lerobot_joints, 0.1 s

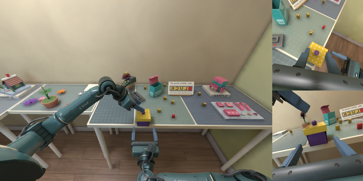R joints 48 10 -107 99 -46 -84 -77, 439 77 735, 96 27 -2, 27 -96 0, 92. L joints 41 40 -35 112 -112 74 -11, 501 115 837, 38 -58 -72, -85 -53 -1, 46. Torso joints 256. Base. Camera 114 25 1203, 80 23 -56, 28 -96 0
{"right_j1.pos": 48.3, "right_j2.pos": 10.3, "right_j3.pos": -107.0, "right_j4.pos": 98.5, "right_j5.pos": -46.0, "right_j6.pos": -84.3, "right_j7.pos": -76.6, "right_grip.pos": 83, "left_j1.pos": 41.4, "left_j2.pos": 40.4, "left_j3.pos": -34.9, "left_j4.pos": 111.7, "left_j5.pos": -111.5, "left_j6.pos": 74.0, "left_j7.pos": -10.9, "left_grip.pos": 42, "t1.pos": 256.3, "forward.pos": 0.0, "left.pos": 0.0, "turn_left.pos": 0.0}

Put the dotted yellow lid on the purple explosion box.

{"right_j1.pos": 48.5, "right_j2.pos": 10.5, "right_j3.pos": -108.4, "right_j4.pos": 100.2, "right_j5.pos": -46.4, "right_j6.pos": -86.6, "right_j7.pos": -76.7, "right_grip.pos": 83, "left_j1.pos": 43.5, "left_j2.pos": 42.6, "left_j3.pos": -32.6, "left_j4.pos": 114.0, "left_j5.pos": -107.8, "left_j6.pos": 77.1, "left_j7.pos": -9.4, "left_grip.pos": 42, "t1.pos": 255.5, "forward.pos": 0.0, "left.pos": 0.1, "turn_left.pos": 0.0}
